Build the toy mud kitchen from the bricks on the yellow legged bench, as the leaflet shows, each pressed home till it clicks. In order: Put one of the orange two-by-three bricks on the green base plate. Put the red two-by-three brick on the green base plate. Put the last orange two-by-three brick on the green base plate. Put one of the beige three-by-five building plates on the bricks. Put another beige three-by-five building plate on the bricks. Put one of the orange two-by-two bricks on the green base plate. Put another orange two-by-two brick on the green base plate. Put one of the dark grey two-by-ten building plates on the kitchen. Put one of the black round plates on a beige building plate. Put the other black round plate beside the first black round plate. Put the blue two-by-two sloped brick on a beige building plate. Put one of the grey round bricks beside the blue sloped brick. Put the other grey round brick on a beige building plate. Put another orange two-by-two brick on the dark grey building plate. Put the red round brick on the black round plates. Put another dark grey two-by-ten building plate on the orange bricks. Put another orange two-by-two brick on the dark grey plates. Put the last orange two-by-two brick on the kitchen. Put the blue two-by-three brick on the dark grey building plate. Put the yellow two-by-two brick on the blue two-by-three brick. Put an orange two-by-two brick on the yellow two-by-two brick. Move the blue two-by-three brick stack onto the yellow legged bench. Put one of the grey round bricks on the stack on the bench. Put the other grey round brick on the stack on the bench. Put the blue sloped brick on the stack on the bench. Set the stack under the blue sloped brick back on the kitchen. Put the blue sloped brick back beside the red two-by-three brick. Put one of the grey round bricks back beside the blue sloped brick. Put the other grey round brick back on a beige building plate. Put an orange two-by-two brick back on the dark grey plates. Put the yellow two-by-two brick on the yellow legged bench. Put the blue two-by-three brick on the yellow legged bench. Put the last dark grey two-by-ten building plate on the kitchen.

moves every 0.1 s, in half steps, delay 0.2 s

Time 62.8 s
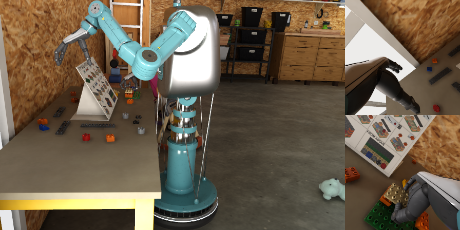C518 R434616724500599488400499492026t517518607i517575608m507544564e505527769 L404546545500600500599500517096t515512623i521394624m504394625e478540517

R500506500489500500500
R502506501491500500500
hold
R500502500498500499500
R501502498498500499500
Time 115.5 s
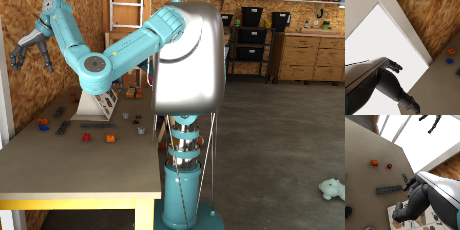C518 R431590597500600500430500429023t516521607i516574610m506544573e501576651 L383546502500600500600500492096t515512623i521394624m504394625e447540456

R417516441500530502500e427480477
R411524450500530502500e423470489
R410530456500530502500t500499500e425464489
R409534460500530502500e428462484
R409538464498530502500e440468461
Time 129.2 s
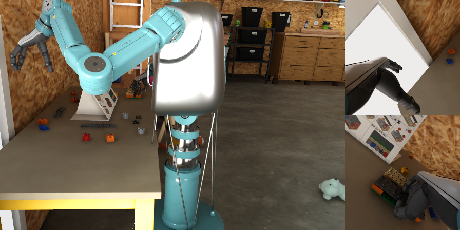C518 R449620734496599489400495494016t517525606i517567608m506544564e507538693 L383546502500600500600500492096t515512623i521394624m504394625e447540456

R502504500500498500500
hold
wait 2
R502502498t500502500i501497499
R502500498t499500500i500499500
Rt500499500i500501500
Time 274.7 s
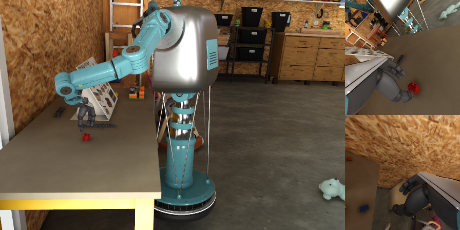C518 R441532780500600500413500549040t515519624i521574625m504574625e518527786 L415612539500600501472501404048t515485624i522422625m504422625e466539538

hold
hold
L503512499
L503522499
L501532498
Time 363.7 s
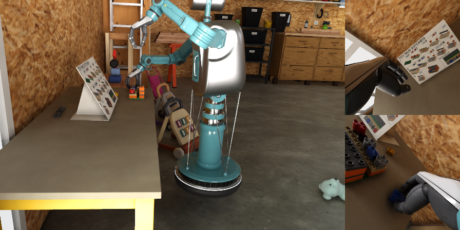C518 R433621773500600500408500461027t515525624i521567625m504568625e515570824 L459532621500600500598500520014t515468625i521439626m504438626e534516584

R500472500
R500456500i499485496
R500450500
R500456500
R500466500
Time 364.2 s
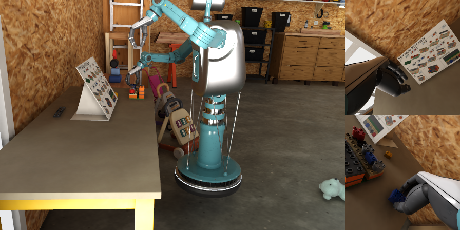C518 R433614773500600500408500461026t515526624i521567625m504567625e515569825 L459532621500600500598500520014t515468625i521439626m504438626e534516584

R498482500
R500494500
R500500500
hold
R500500498
R507492483500502500500
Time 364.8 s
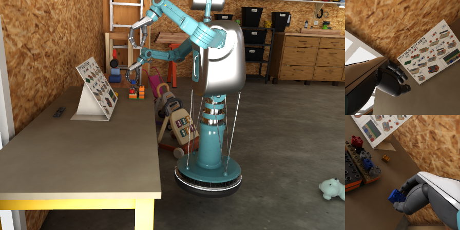C518 R433609773500600500408500461026t515526624i521567625m504567625e513566826 L459532621500600500598500520014t515468625i521439626m504438626e534516584

R519484463500508500500
R529474438500512500500
R539466418498516500500
R543460408498518500500
R545462407500520498500
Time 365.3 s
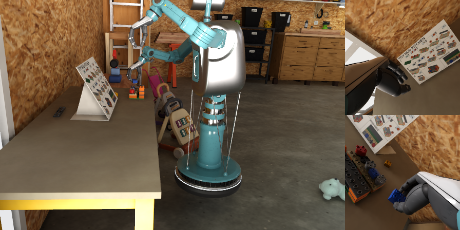C518 R438605764500600500406500467026t515526624i521567625m504567625e512568824 L459532621500600500598500520014t515468625i521439626m504438626e534516584

R546466405500520498500e461528426
R546472403498520500500e462526418
R543492406498518500500
R539512418500516500500
R526528448500512498500
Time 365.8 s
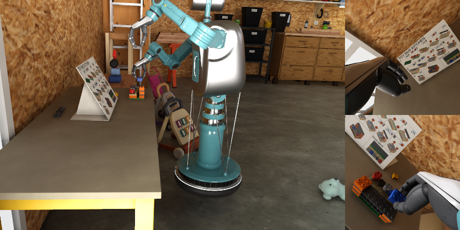C518 R450596739500600498401500484026t515526624i521567625m504567625e504576806 L459532621500600500598500520014t515468625i521439626m504438626e534516584

R510532479
R501526496
R500516500500500500500
hold
R500502500
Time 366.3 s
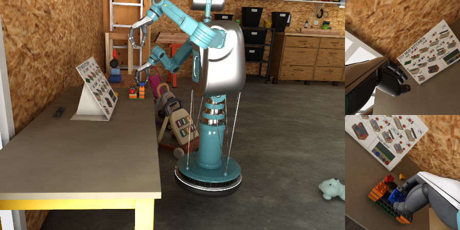C518 R454602729501600498400501492026t515526624i521567625m504567625e504582795 L459532621500600500598500520014t515468625i521439626m504438626e534516584

hold
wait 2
R500506500
R500510500
R500512502
R498510502
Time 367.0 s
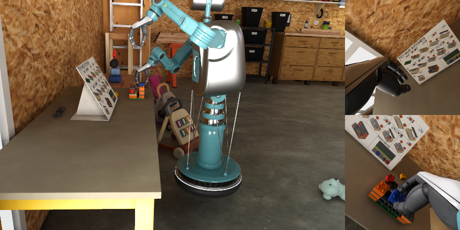C518 R454603729501600498400501492026t515526624i521567625m504567625e505582795 L459532621500600500598500520014t515468625i521439626m504438626e534516584

hold
R500504500
hold
R500504500
R500506500
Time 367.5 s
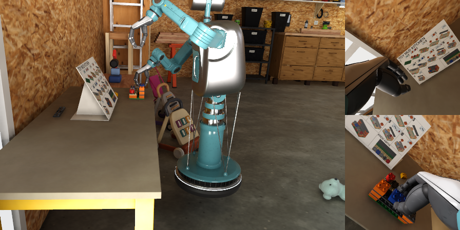C518 R454605729501600498400501492026t515526624i521567625m504567625e506582796 L459532621500600500598500520014t515468625i521439626m504438626e534516584

hold
hold
R500510500t502525492i499482494m501491498
R500516500t502527491i499481494
R502522500t502528490i500481493m501491497
R502528500
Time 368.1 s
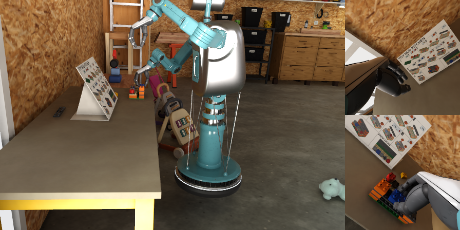C518 R454606729501600498400500492026t515526624i521566625m504567625e506583796 L460532621500600500598500520014t515468625i521439626m504438626e534516584

R502528500
R502522500500500498500t503528491m500491497
hold
hold
R502512500t501515497i499491498m500495499
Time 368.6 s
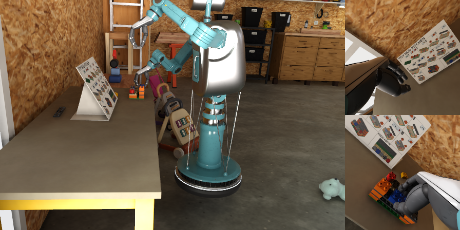C518 R454607729500600498400500492025t515525624i522565625m504566624e507583796 L460532621500600500598500520014t515468625i521439626m504438626e534516584

R502502500t500501500i500500501m501500500
R502502500t500499500i500501500m500501500
R502502500t500499500i500501500m500501500
Rt500498500i500501500m500502500
Rt500498500i500502500m500502500
Rt500496500i500506500m500506500
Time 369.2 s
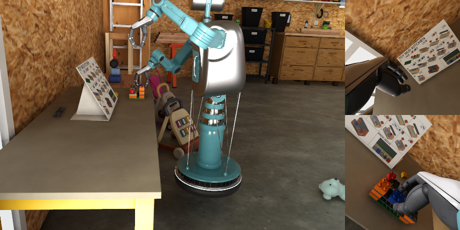C518 R454607730501600498400501492030t515523624i522568625m505568625e507583796 L459532621500600500598500520014t515468625i521439626m504438626e534516584

R500496500t500497500i500506500
R500480500
R496462497500498500500t500498500i500502500m500502500
R480446496500490500500t500496500i500504500m500504500e464474498
R458438495500480500500
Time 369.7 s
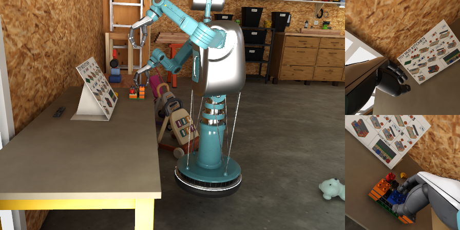C518 R454604730501600498400500492040t515520624i522574625m505574625e506583796 L459532621500600500598500520014t515468625i521439626m504438626e534516584

R428458495502472500500
R408486492502468500500
R398506490500468500500
R398516490500468502500
R400528490500466502500
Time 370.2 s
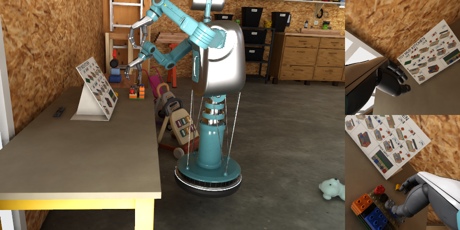C518 R438595728501600500404501470047t515516624i522578625m505578625e496574795 L459532621500600500598500520014t515468625i521439626m504438626e534516584

R404538491500466502500
R416552491499468504500
R434562494499472504500
R460558497500480502500
R484546499500488502500
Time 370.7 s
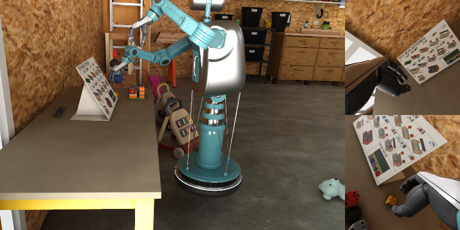C518 R413604725501600500417501444047t515516624i522578625m505578625e487567788 L459532621500600500598500520014t515468625i521439626m504438626e534516584

R498530500
hold
R500502500
hold
E502500
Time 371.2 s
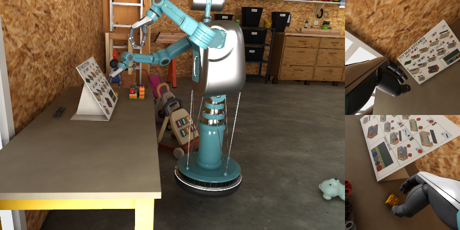C518 R410612725500600500422500438047t515516624i522578625m505578625e486566784 L459532621500600500598500520014t515468625i521439626m504438626e534516584

E515500
E539500
E571500
E602500
E628500
E645500
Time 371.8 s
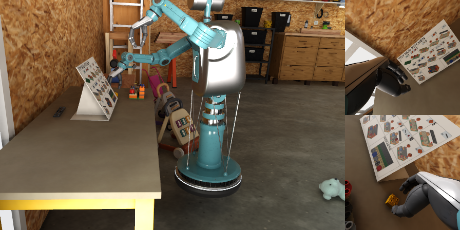C518 R410612725500600500422500438047t515516624i522578625m505578625e486566784 L459532621500600500598500520014t515468625i521439626m504438626e534516584

E653500
E650500
E638500
E616500
E587500
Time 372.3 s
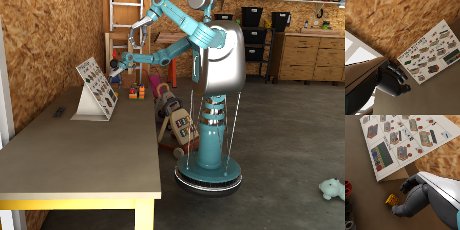C518 R410612725500600500422500438047t515516624i522578625m505578625e486566784 L459532621500600500598500520014t515468625i521439626m504438626e534516584

E553500
hold
hold
hold
hold
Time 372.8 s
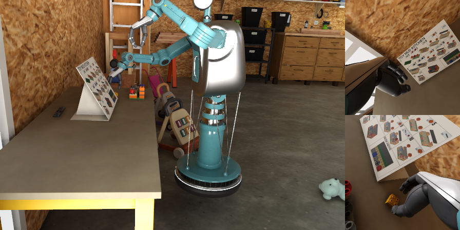C518 R410612725500600500422500438047t515516624i522578625m505578625e486566784 L459532621500600500598500520014t515468625i521439626m504438626e534516584

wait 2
R500512500
R500524500
R500532498
R498534498t501504500i500497500m500498500
R500530500t501509500i500491500m500492500
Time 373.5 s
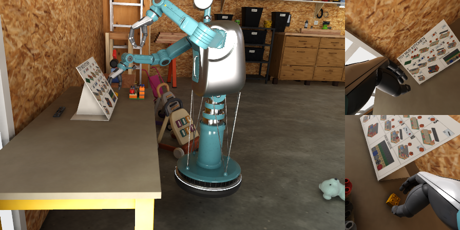C518 R410615725500600500422500438047t515516624i522578625m505578625e486567783 L459532621500600500598500520014t515468625i521439626m504438626e534516584

R500522500t500512500i500488500m500489500
Rt500511500i500488500m500489500
Rt500509500i500494500m500490500
Rt501503499i499497499m500501500
Rt501512496i499492497m500499498
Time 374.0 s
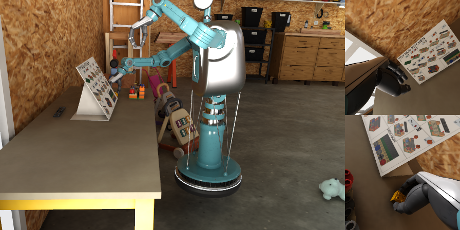C518 R410621725500600500422500438028t515525624i522568626m505569625e487568781 L459532621500600500598500520014t515468625i521439626m504438626e534516584

Rt502521493i499487495m500496497
Rt502522493i499486495m500494497
R500488500t502522493i499484495m500492498
R500472500
R500456500m500493498
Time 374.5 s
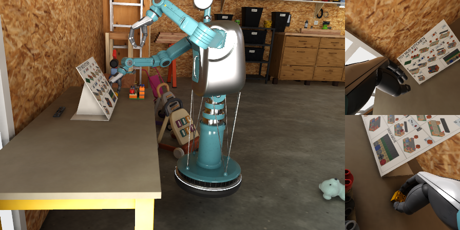C518 R410621725500600500422500438026t515526624i521567625m504568624e487568781 L459532621500600500598500520014t515468625i521439626m504438626e534516584

R500450500
R500454500
R500466500
R500482500
hold
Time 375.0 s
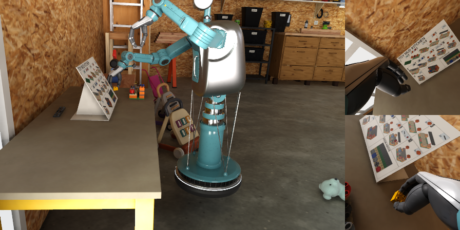C518 R410610725500600500422500438026t515526624i521567625m504568625e486566784 L459532621500600500598500520014t515468625i521439626m504438626e534516584

hold
hold
R518492501500506500500
R538480505500514500500
R562468510500524500500e523520543
R580458512500530500500
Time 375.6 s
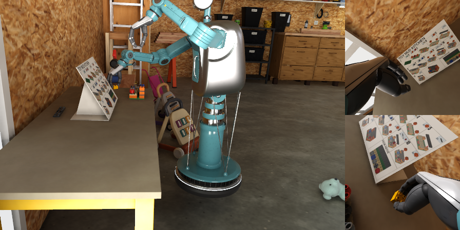C518 R411608725500600500421500439026t515526624i521567625m504568625e486566785 L459532621500600500598500520014t515468625i521439626m504438626e534516584

R590454511502534500500
R594452513502536498500
R598456513502538498500
R598462513502536498500
R594484513502536498500
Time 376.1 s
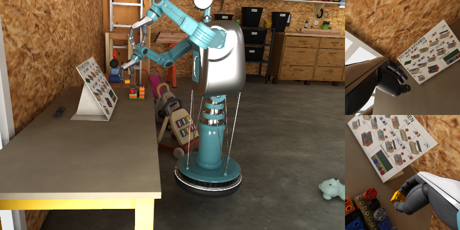C518 R432597728499600500407499462026t515526624i521567625m504568625e493572795 L459532621500600500598500520014t515468625i521439626m504438626e534516584

R584506511502532498500
R554524506502522498500
R522530501502510498500
R504524500
R500514500
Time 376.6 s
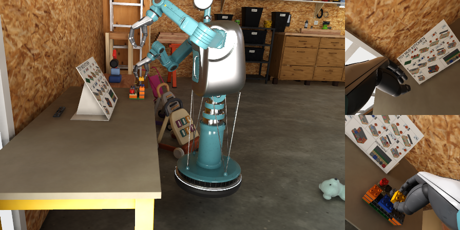C518 R454595731499600501400499490026t515526624i521567625m504568625e501579795 L460532621500600500598500520014t515468625i521439626m504438626e534516584

R500506500500502500500
R500504500
hold
hold
hold
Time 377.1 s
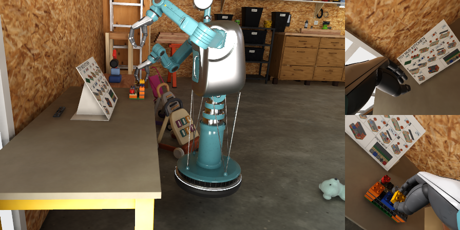C518 R454598731500600501400500492026t515526624i521567625m504568625e502580795 L459532621500600500598500520014t515468625i521439626m504438626e534516584

R500508500
R500514500
R502512502
R500506502
R500504500
R500504500
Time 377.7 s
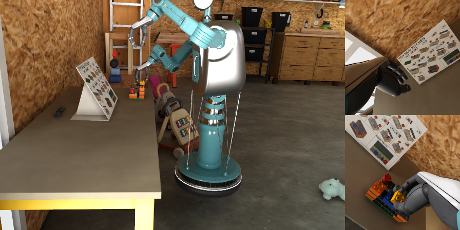C518 R454600731500600501400500492026t515526624i521567625m504568625e503581795 L459532621500600500598500520014t515468625i521439626m504438626e534516584

R500504500
R500504500
hold
hold
R500510500t502526491i500481494m500491497
